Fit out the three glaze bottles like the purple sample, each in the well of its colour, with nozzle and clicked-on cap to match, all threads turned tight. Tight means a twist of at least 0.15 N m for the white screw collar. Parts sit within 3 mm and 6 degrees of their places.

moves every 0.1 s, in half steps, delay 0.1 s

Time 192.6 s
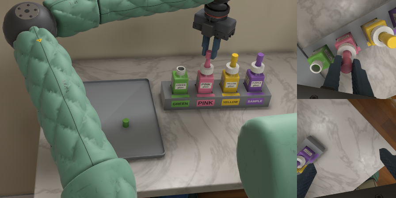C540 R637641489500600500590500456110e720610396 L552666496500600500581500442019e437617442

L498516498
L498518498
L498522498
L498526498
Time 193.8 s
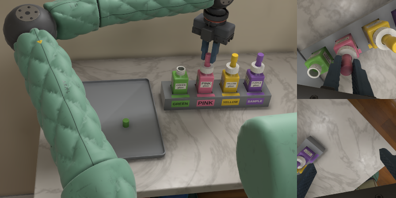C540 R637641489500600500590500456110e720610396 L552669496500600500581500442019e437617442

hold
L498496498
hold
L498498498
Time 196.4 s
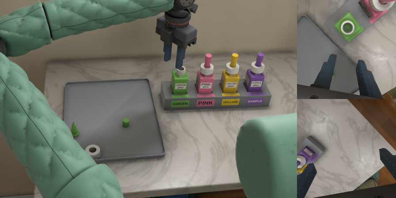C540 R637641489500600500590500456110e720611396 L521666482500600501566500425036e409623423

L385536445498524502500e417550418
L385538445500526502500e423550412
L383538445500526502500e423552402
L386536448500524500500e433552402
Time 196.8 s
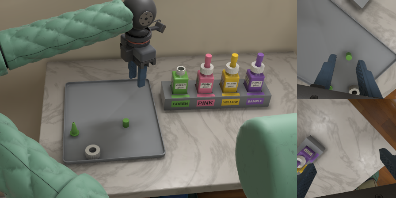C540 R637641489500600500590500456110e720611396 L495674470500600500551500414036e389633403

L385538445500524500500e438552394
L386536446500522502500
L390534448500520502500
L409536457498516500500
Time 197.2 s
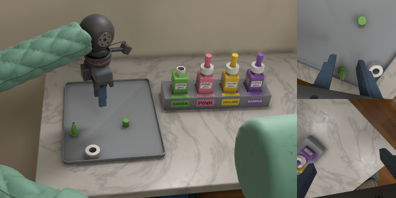C540 R636640488500600500590500456110e720611396 L470683459500600501535500406036e374645378

L430538466498512500500
L462532481500508502500
L485526492
L499514496500502502500
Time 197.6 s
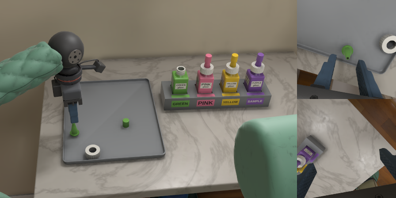C540 R636640488500600500590500456110e720611396 L455691452501600500526500403036e368652361

hold
L502496498
hold
hold
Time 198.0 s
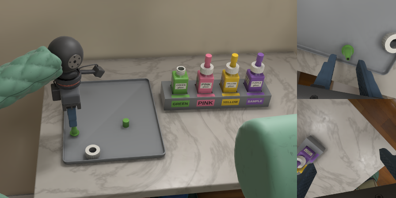C540 R636641489500600500590500456110e720611397 L454693452500600500525500403036e368653360

hold
L504496499
L506494499
hold
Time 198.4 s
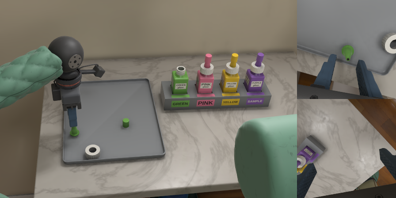C540 R636641489500600500590500456110e720611397 L454693452500600500525500403036e368653361

hold
hold
L503508496
L503522494
L503538496
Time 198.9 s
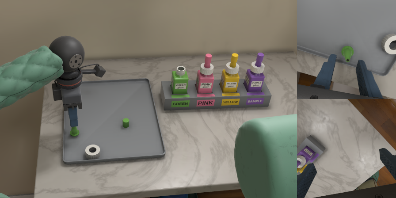C540 R636640489500600500590500456110e720611397 L455694452500600500525500403036e368653361

L503546496
L502538498
L500522498
L502508498
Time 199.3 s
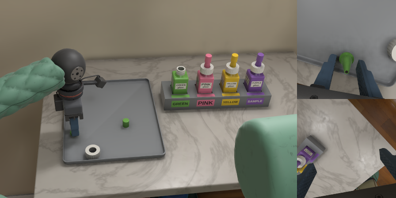C540 R636641489500600500590500456110e720611397 L455703451500600500525500403036e368654360

hold
hold
L500496498
hold
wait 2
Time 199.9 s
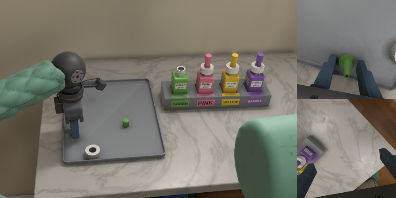C540 R636641489500600500590500456110e720611397 L455704451500600500525500403036e368654360

hold
hold
L500496498500500500480
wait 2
L503498496500500500497
L502490498
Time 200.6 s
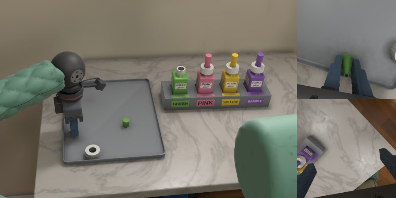C540 R636641489500600500590500456110e720611397 L455704451500600500525500403017e368654360

L502474498
L514450504502496500500
L532428515502488500500
L559422528500482500500e525460580
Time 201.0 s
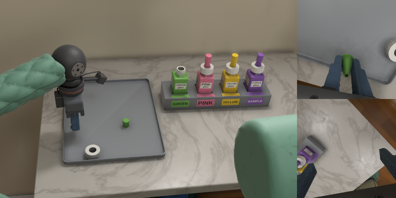C540 R636640489500600500590500456110e720611397 L457697452500600500527500404017e368654361

L585432544498478500500
L600446552500476500500
L607456556500474500500
L610458554500474500500e566450622
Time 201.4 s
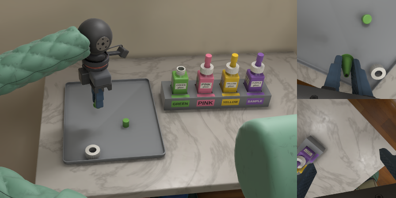C540 R637641489500600500590500456110e720611397 L474685462500600500543500410017e375645381

L610458554500472500500e572448617
L609456556502472500500e579450612
L607456556502472500500e584458607
L607456556500472498500e587458599
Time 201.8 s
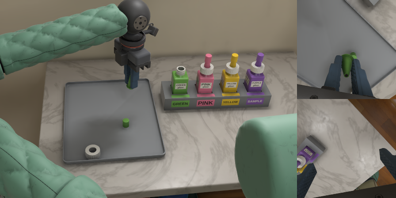C540 R636641489500600500590500456110e720611397 L497676475499600500560500420017e389634404

L607458556500472498500e594458594
L606458553502476500500e597462588
L598462550502478500500e592468578
L581474540502482500500e576478561
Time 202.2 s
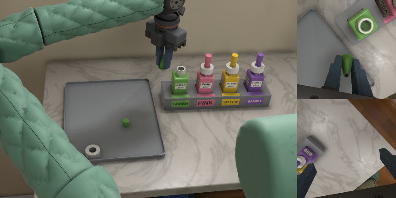C540 R637641489500600500590500456110e720611396 L520668487499600500574500433017e408624423

L561494529500486500500e562492549
L538510519500492498500e542504534
L517520508500496498500
L504518501
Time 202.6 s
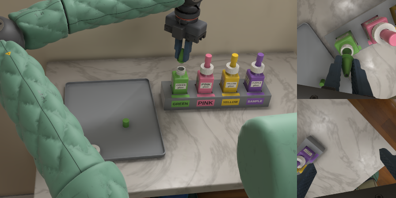C540 R637641489500600500590500456110e720610396 L531668493500600500580500440017e420620433

hold
L498498498502500500500
hold
hold
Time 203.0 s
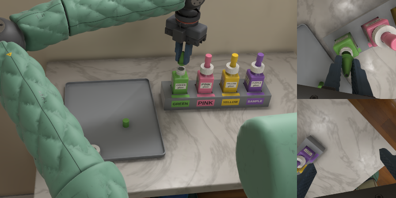C540 R637641488500600500590500456110e720610396 L532670493500600500580500441017e420621433

hold
hold
L498498498
hold
L498498498
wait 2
L500500500
L500506500
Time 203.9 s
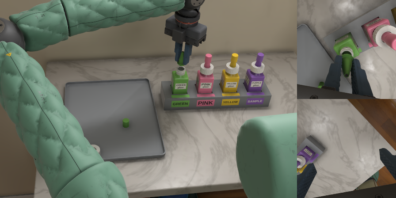C540 R637641489500600500590500456110e720610396 L531670493500600500580500441017e420622433

L500514498
L500518498
L498518498
L498514498
